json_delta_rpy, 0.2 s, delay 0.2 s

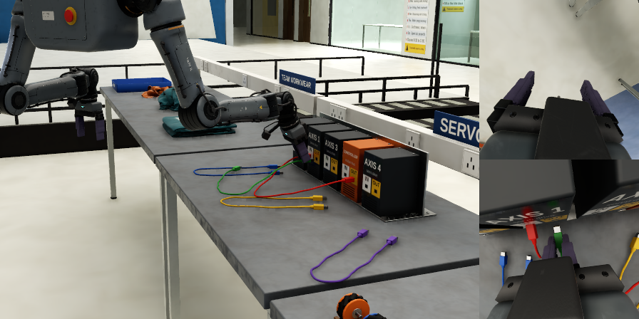R 535 -432 85, 34 -25 -91, -59 -81 0, 15. L 251 301 122, 0 0 -100, 0 -100 0, 94. Base. Camera -1152 -1352 587, 79 56 -26, 57 -82 0

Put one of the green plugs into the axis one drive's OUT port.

{"right": {"position": {"x": 3.5, "y": -2.7, "z": 1.0}, "grip": 0.00}}
